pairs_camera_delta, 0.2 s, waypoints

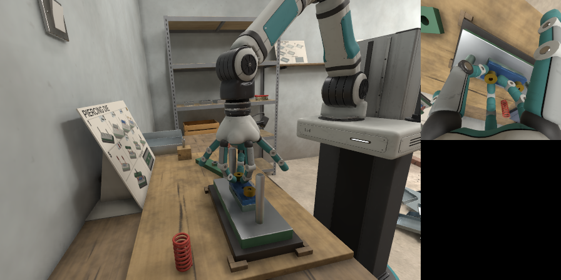R 72 85 474, 6 96 26, -27 27 -92, 26, tips 0 -21 146, 108 -35 134, 13 16 146, -12 18 146, -108 -35 133. Base. Camera 1112, -6 -96 -26

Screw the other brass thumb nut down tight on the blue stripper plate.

position x=-1 y=+0 z=+0 rotation rx=+0.0 ry=-1.8 rz=-0.4 grip=-9 thumb thumb_x=+0 thumb_y=+6 thumb_z=-3 index index_x=+1 index_y=+0 index_z=-1 middle middle_x=-3 middle_y=-4 middle_z=-3 ring ring_x=+3 ring_y=-6 ring_z=-3 little little_x=-1 little_y=+0 little_z=+0 | base forward=+0 left=+0 turn_left=+0.0
